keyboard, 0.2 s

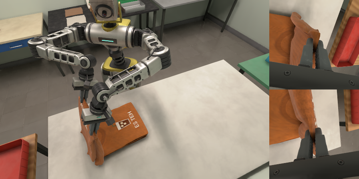R -290 597 422, -28 86 -43, -80 -46 -39, 7. L -207 598 251, -32 87 -37, -80 -46 -39, 7. Base. Camera 912, -3 78 63, 100 4 0

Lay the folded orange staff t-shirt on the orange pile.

R> d12 f4 w5 x2 L> d12 f5 w6 x2
